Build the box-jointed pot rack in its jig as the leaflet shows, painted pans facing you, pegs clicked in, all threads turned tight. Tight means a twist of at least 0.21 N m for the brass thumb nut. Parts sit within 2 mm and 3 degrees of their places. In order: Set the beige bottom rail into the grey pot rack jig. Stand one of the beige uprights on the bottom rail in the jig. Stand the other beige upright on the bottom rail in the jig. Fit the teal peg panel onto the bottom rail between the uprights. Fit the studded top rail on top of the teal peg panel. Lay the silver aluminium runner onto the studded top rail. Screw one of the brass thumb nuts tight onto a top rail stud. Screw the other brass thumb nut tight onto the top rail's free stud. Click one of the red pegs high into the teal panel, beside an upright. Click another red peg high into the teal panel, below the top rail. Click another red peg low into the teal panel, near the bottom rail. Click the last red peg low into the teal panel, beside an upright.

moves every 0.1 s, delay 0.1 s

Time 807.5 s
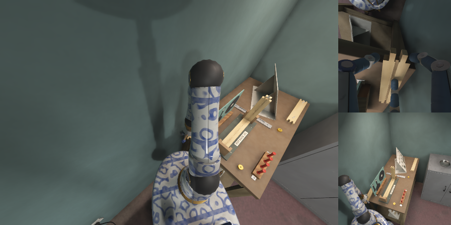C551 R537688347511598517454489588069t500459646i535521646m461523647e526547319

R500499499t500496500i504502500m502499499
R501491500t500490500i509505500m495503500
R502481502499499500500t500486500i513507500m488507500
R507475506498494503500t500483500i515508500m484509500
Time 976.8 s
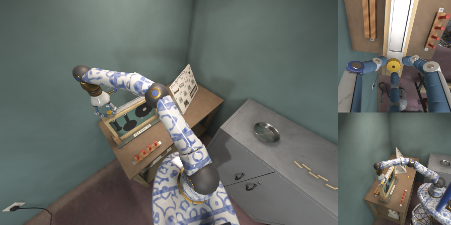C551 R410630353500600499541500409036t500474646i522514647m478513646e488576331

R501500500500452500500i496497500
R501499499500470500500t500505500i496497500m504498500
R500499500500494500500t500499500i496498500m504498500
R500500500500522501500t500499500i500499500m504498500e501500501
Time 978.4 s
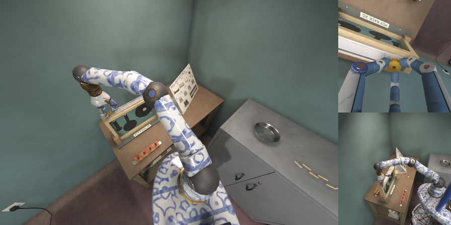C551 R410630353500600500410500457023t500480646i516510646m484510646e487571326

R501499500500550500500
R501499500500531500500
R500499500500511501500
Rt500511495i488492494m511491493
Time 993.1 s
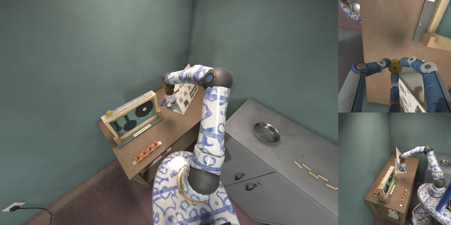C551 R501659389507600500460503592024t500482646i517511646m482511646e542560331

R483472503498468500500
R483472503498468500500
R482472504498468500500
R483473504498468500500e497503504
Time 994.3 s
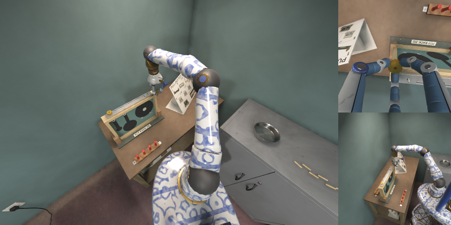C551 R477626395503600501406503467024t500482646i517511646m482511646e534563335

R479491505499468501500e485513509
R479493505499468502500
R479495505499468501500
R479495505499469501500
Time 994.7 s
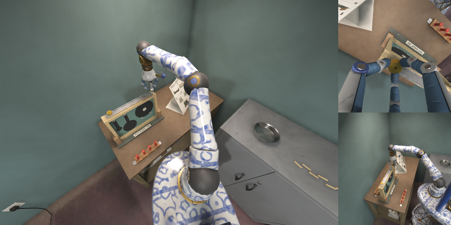C551 R469623396501600501429501430024t500482646i517511646m482511646e526569338

R481495504499473501500
R486496504500478501500
R492498502500488501500
hold
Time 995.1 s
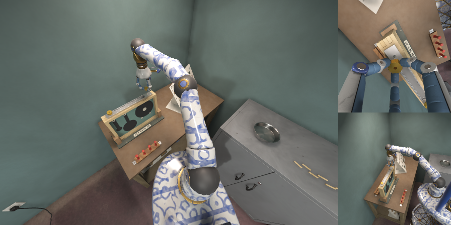C551 R461621399500600499466499406024t500482646i517511646m482511646e517573340

hold
R501499500501500500500
hold
R500499500500500500500
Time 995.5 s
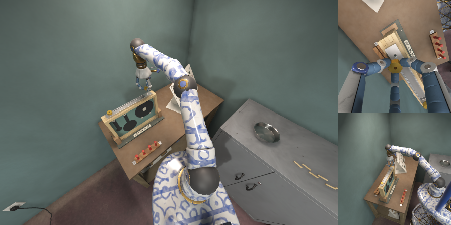C551 R461621399500600500467500406024t500482646i517511646m482511646e516573340

Ri484493492
hold
R500501500
R500508499
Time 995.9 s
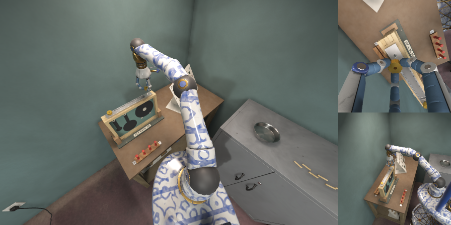C551 R460621399500600500467500406024t500482646i517511646m482511646e516573340

R500515499
R501514499
R501511500
R500509500
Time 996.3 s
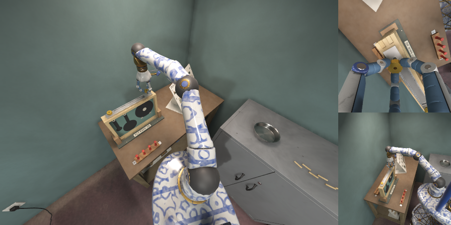C551 R460627398500600500467500406024t500482646i517511646m482511646e518574341

R500508500
hold
R500501499
hold
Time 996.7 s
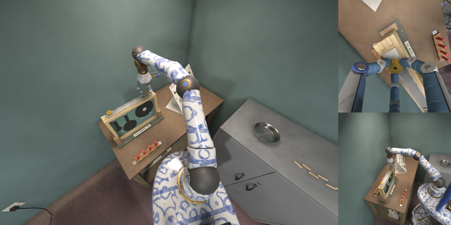C551 R460630398500600500467500406024t500482646i517511646m482511646e519575341

hold
R500501500
R501502500500503500500
R501501499500521500500e502501501
R500501499500541500500
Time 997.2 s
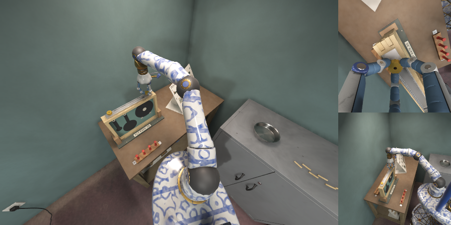C551 R461630398500600500465500406024t500482646i517511646m482511646e519575341

R500501499500549500500
R500500499500550500500
R500500499500550500500
R500501499500550500500e498496498
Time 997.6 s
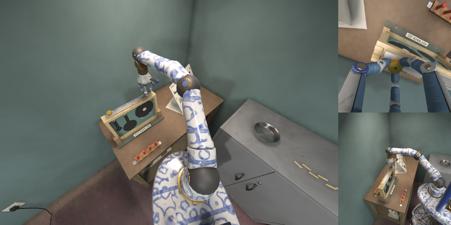C551 R461630398500600500413500450024t500482646i518510646m483512646e519573340

R500500499500550500500
R500500499500550500500
R499501499500550500500i483495492m516490491
R499500499500550500500
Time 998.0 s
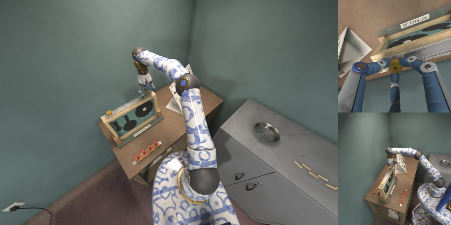C551 R461630398500600500403500524024t500482646i518510646m483512646e518570339

R499500499500550500500e498497498
R499500500500550500500
R499501500500550500500
R499501500500550500500
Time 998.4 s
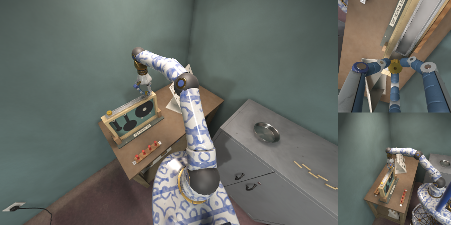C551 R460630397500600500439500579024t500482646i517511646m482511646e516569337

R500500500500550500500
R499500500500550500500
R499500500501550500500e497497497
R500500500501550500500
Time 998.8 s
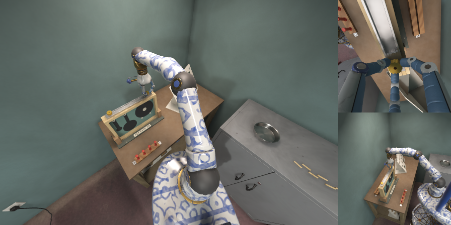C551 R460630397500600500521500598024t500482646i517511646m482511646e513567335

R500500501500550500500
R499500501500550500500
R500500501500550500500
R500500500501550500500t500510496i483494492
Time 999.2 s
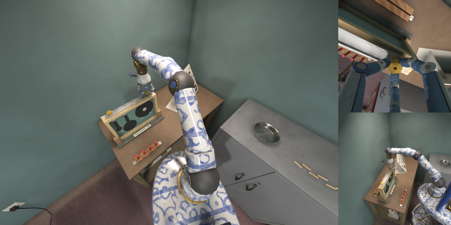C551 R460630398500600500578500563024t500482646i517511646m482511646e511565334

R500500501501550500500
R500500501500550500500e497499498
R501500501500550500500
R501500500500546500500
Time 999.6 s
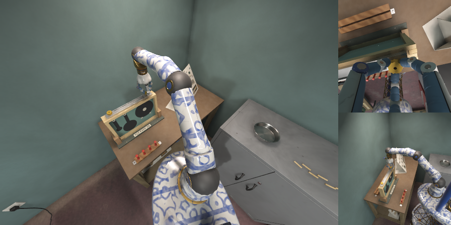C551 R460630398500600500598500482024t500482646i517511646m482511646e508564332

R500500500500528500500
R500500500500510500500
Rt500506498i488497495m513492494
hold
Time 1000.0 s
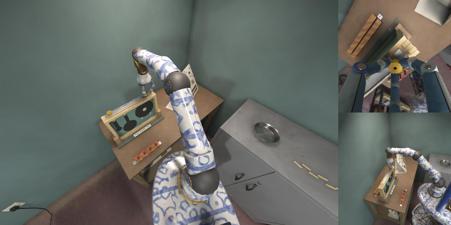C551 R460630398500600500581500441024t500482646i517511646m482511646e507564331

Rt500505498i491498496m510494495
R500500500500501500500t500502499i497499499m503498499
R500500500500503500500t500500499i499500500m499500500
Rt500499500i500501500m499501500
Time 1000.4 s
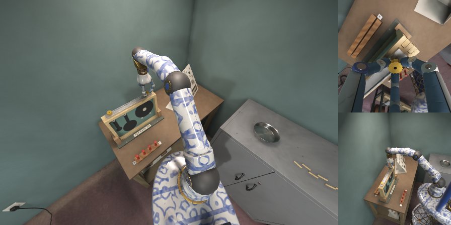C551 R460630398500600500580500440026t500481646i518511646m482512646e507564331

R500500500500497500500t500498500i501501500m498501500
R500500499500478500500t500498500i502501500
R501501498500458500500t500496500i503502500m497501500
R501500499500449500500t500497500m498501500e508502504
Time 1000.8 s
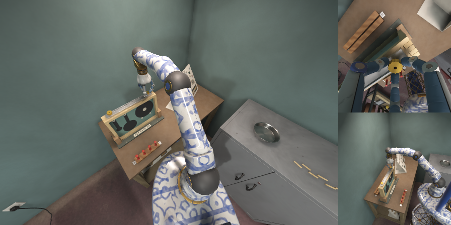C551 R460630398500600500587500451030t500479646i520512646m480513646e507564331

R501500500500448500500t500496500i501501500m499500500
R501500500500448500500i501500500
R500499500500448500500m499500500
R500499500500448500500e507505505
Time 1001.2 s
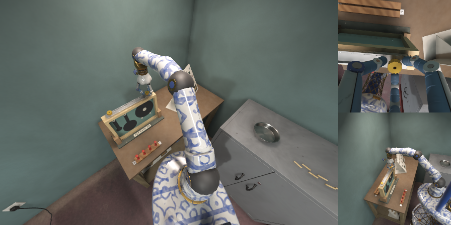C551 R460630398500600500593500537036t500474646i522513646m478513646e510564333

R501500500500448500500
R500500500500448500500
R499500500500448500500
R500500500499448500500
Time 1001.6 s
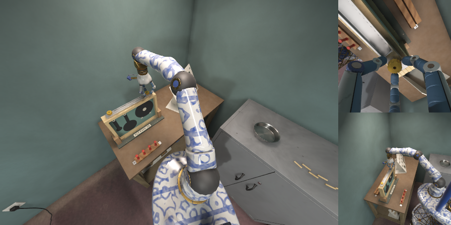C551 R460630398500600501538500593036t500474646i522513646m477513646e513566335

R501500500499448500500e506507506
R500500500500448500500
R500499499500447500500
R500500499500447500500
